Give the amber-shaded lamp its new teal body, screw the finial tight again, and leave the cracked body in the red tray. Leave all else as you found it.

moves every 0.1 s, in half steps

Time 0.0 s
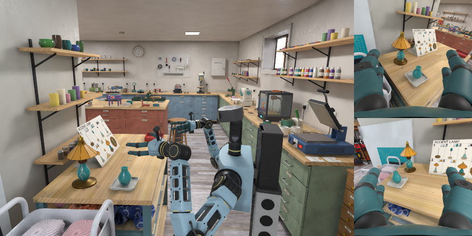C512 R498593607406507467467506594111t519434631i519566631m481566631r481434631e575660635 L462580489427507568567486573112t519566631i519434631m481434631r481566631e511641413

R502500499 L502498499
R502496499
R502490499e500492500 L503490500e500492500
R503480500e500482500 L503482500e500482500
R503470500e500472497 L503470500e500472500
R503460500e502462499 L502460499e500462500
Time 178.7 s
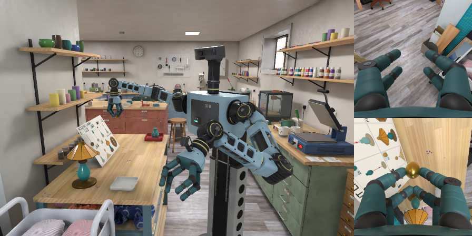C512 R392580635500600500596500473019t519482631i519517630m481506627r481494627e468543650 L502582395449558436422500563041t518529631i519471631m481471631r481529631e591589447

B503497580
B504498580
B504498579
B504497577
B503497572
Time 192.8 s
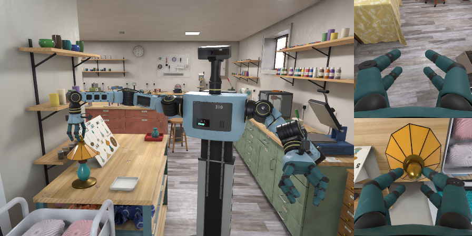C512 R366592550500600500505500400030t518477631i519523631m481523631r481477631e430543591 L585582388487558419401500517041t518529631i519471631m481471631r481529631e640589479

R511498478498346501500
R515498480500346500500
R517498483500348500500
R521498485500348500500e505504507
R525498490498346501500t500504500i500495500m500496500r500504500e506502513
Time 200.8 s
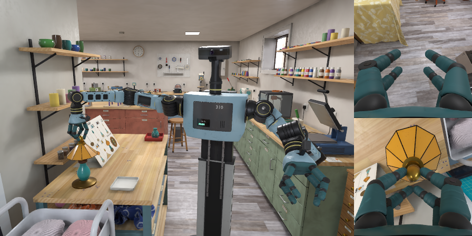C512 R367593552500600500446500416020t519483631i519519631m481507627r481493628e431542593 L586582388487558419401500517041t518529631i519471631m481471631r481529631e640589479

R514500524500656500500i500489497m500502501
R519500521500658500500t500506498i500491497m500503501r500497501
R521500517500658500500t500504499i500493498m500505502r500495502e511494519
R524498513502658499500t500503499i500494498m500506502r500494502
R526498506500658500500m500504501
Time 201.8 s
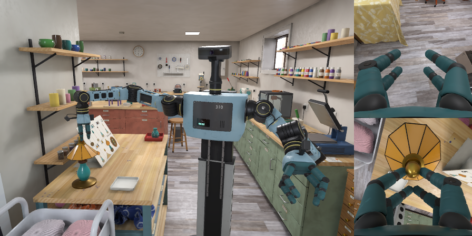C512 R375593551500600500466500594019t518482631i519518631m481507627r481493627e435538599 L586582388486558419401500517041t518529631i519471631m481471631r481529631e640589479

R502500479500658500500t500511496i500485495m500498499r500503499
R499500488500604500500t500506499i500493498m500499500r500501500
R501498504500508500500t501500500i500501500m500501500r500499500e501504502
R500498517500422500500t500498500i500503500m500502500r500498500e502508506
R498498526500370500500t500496500i500504500m500504500r500496500
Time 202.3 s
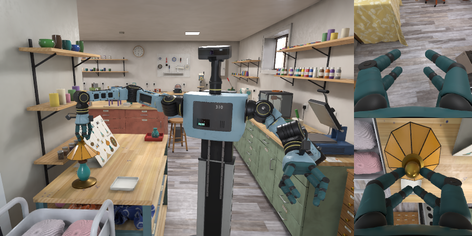C512 R375593550500600500492500600024t518479632i519520631m481508627r481492627e435538598 L586582388487558419401500517041t518529631i519471631m481471631r481529631e640589479

R494500526500352500500t500496499i500506500m500509501r500491501
R490498524500348500500t500497499i500503500m500511503r500489503
R487498519500348500500t500499499m500511503r500489503
R483498514500346500500
R480498509498346501500t500501500m500505501r500495501
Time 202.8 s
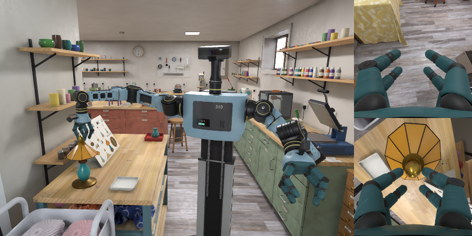C512 R372593554500600500407500538031t518476631i519523631m481520630r481480630e435539598 L586582388486558419401500517041t518529631i519471631m481471631r481529631e640589479

R479498505498346501500m500503501r500497501
R478498501498346501500
R479498495500346500500
R482498488501346502500
R484496484501346502500m500501500
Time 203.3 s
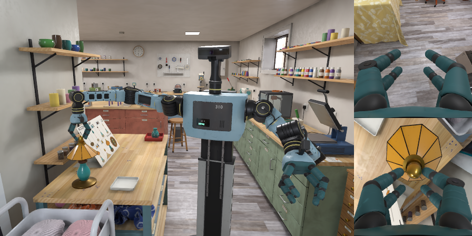C512 R367593553500600500425500434030t518477631i519523631m481522631r481477631e432541594 L586582388487558419401500517041t518529631i519471631m481471631r481529631e640589479

R489496481500346503500
R495498479500346500500
R499498478500346500500
R506498477500346500500e494514487
R510498476498346501500
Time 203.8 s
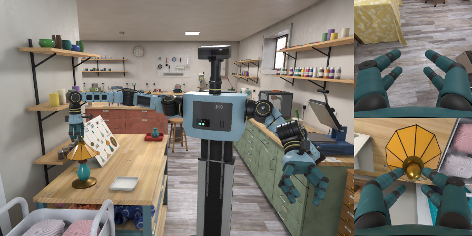C512 R366593549501600500527500404030t518477631i519523631m481523631r481477631e430543591 L586582388487558419401500517041t518529631i519471631m481471631r481529631e640589479

R514496478498346501500
R519498482501346502500
R522498487501346502500
R526498492500348500500t500504500i500496500m500496500r500505500
R527496496500348500500
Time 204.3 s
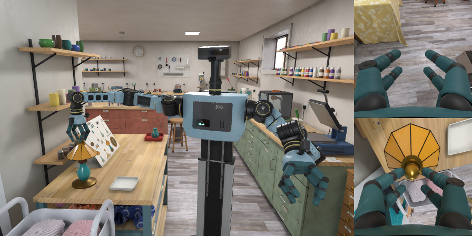C512 R370593545500600500598500481027t518478631i519522631m481522631r481479631e431543591 L586582388487558419401500517041t518529631i519471631m481471631r481529631e640589479

R524496500500374500500t500504500i500496500m500496500r500505500
R516498501500420500500t500499500i500496500m500496500r500503500
Rt500505498i500493498m500493498r500507497
Rt500514495i500482493m500482493r500518492
Rt500522491i500472486m500472486r500528485
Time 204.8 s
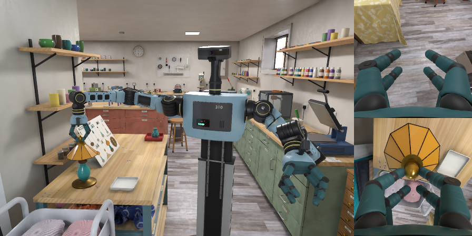C512 R372593545500600500596500527021t518480631i519517630m481513629r481488629e432542593 L585582388487558419401500517041t518529631i519471631m481471631r481529631e640589479

Rt500523490i500470483m500474485r500526485
R503496500498508501500t500523490i500469482m500480488
R497496500498550501500r500519489
R490496500500596500500i500469483
R482498503500632500500
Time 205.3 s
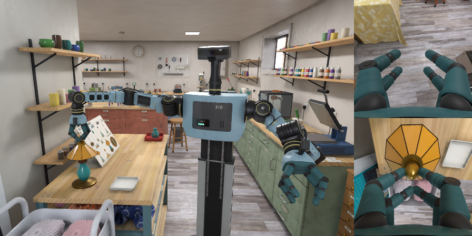C512 R370593545500600500600500495018t518481630i519516630m481506626r481496626e431542592 L585582388487558419401500517041t518529631i519471631m481471631r481529631e640589479

R481498508500648500500
R482498513500654500500
R485498518500654500500e494510492
R489498522500654500500
R494498526500654500500
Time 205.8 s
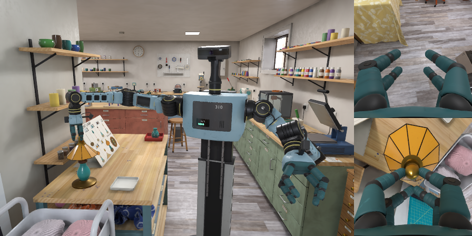C512 R366593547500600500541500409018t518481630i519516630m481506626r481496626e430543590 L585582388487558419401500517041t518529631i519471631m481471631r481529631e640589479

R500498527500654500500
R505498528500654500500
R511498529502654499500
R517498527502654499500
R522498524502654499500t501520491i500469483m500482489r500517489
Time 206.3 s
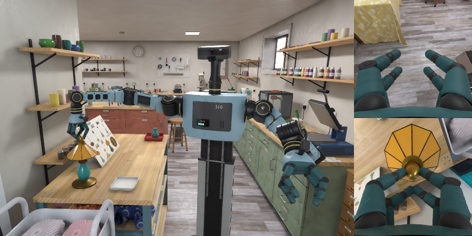C512 R367593552500600500436500423018t518482630i519517630m481506626r481496626e432542593 L585582388487558419401500517041t518529631i519471631m481471631r481529631e640589479

R525498519502654499500t501519492i500470484m500483490r500517490
R529498514500654500500i500471485m500484491r500516491
R531498510500654500500t500518493r500515491e511494519
R532498504500654500500t500517493
R530498498500654497500i500472486m500485492r500514492
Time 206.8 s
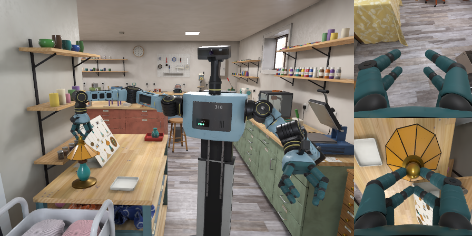C512 R371593554499600500403499524018t519483630i519518630m481506627r481496626e435540598 L585582388487558419401500517041t518529631i519471631m481471631r481529631e640589479

R529498492500654497500
R525498487499652498500t500516494m500486493r500513493
R523498484500652500500i500473487
R518498480500652500500
R512498479499654498500t499515494i500474488m500487493r500512493
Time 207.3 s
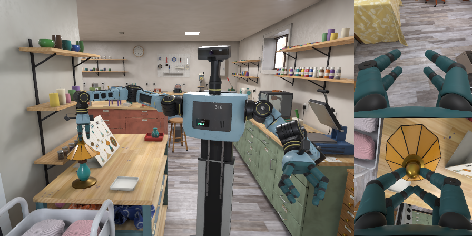C512 R375593551500600500478500598019t519482630i519518630m481506627r481496626e436538599 L585582388487558419401500517041t518529631i519471631m481471631r481529631e640589479

R508498480499638498500t500512496i500480492m500490495r500509495
R507498493500558500500t500504499i500493498m500497499r500503499e498504497
R507498507500464500500t500499500i500502500m500501500r500499500e500508503
R507498520500394500500t500497500i500504500m500503500r500497500
R500498524500362500500t500496500i500505500m500504500r500496500
